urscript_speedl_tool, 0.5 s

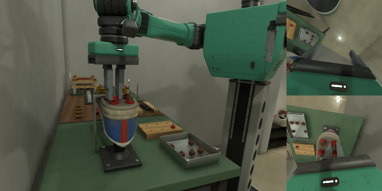R -69 92 429, -1 100 0, -79 -1 -61, 15. L 348 -9 400, 1 100 0, 69 0 -72, 110. Camera 286, 1 21 98, 100 -4 0

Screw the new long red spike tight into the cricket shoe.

speedl(in_tool([-0.001, 0.001, 0.001, 0.00, 0.01, 2.24]), a=5) # right
rq_move(255) # right
speedl(in_tool([0.000, 0.000, 0.000, 0.00, 0.00, 0.00]), a=5) # left
rq_move(0) # left
